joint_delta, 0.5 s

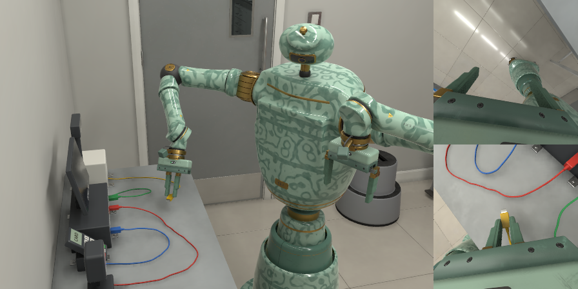R joints 110 63 -130 124 -137 45 -146, 460 -239 65, 41 27 -87, 53 -85 -1, 17. L joints 138 79 -103 125 162 -135 99, 347 358 304, 0 0 -100, 0 -100 0, 110. Torso joints 310. Camera 1269 851 886, -62 -66 -42, -73 68 1

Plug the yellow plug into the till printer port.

R437415589425418634698483 L500500500500499501500500
